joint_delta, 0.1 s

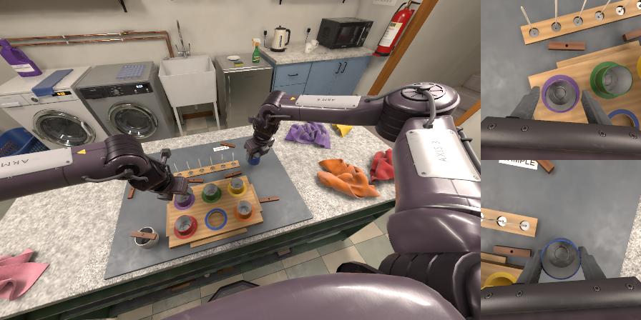R joints 103 41 -115 88 -60 2 -58, 599 -212 84, 25 8 -96, 28 -96 0, 54. L joints 104 39 -113 114 -61 -11 -37, 494 106 91, 32 -13 -94, -34 -94 1, 66. Torso joints 749. Base. Camera 135 -22 599, 65 -18 -74, -26 -96 0

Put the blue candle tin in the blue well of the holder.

R528500526576454488564490 L531475519431461583472460 B500500500
